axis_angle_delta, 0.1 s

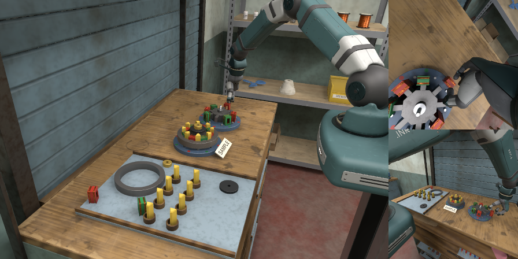R 488 -395 53, -3 56 -82, 10 -82 -56, 15, tips 17 25 106, 17 69 107, 6 41 71. Base. Camera 270 846 571, 25 -85 -46, -95 -30 3

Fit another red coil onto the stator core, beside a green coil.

position: 0.2 0.0 1.9; rotation: 0.44 0.41 -0.80 3.7; gripper: 1.5; thumb: 0.1 0.0 0.0; middle: 0.0 0.2 0.4
base: 0.0 0.0 0.0
